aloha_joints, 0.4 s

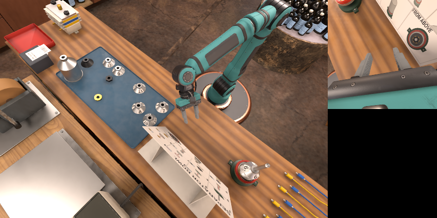R joints -4 -6 112 42 71 86, 602 181 102, 7 64 -76, 99 -10 0, 54. Base. Camera 961 377 874, -31 -35 -88, -84 53 8
[-0.070, -0.099, 1.956, 0.740, 1.241, 1.507, 0.49, 0.000, 0.000, 0.000]

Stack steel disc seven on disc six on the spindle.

[0.127, -0.023, 1.904, 0.725, 1.350, 1.347, 0.49, 0.000, 0.000, 0.000]
